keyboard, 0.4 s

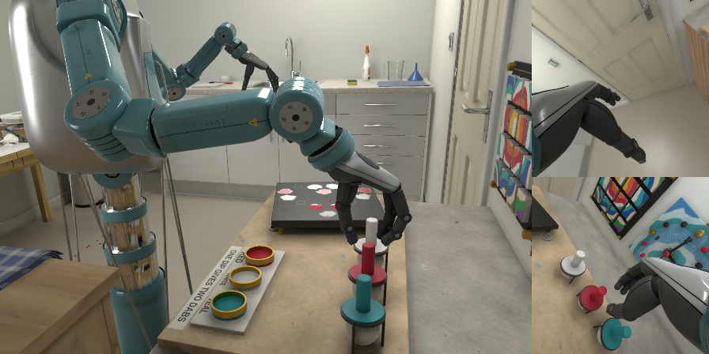R 140 277 542, 0 100 0, 100 0 9, 31, tips 15 24 124, 21 69 125, 4 70 125. L -30 164 1463, 0 100 0, -98 0 -18, 96, tips 15 12 123, 21 -106 124, 4 -106 125. Base. Camera 432, -1 32 95, 100 4 0

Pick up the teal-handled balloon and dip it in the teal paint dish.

R> a16 f6 s55
